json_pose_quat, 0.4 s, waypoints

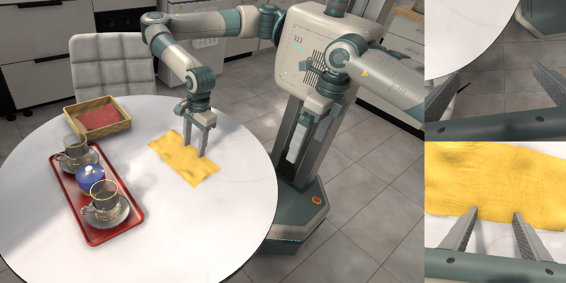R 542 -101 749, 0 0 -100, 0 -100 0, 62. L 439 218 929, 0 0 -100, -100 0 0, 128. Camera 1058 428 1409, -58 -50 -64, -72 69 11
{"right": {"position": [0.542, -0.101, 0.749], "rotation": [0.002, 1.000, -0.001, 0.001], "gripper": 0.062}, "left": {"position": [0.439, 0.218, 0.929], "rotation": [0.001, -0.708, 0.707, 0.000], "gripper": 0.128}}

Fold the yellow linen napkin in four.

{"right": {"position": [0.542, -0.101, 0.744], "rotation": [-0.002, 1.000, -0.001, 0.000], "gripper": 0.047}}
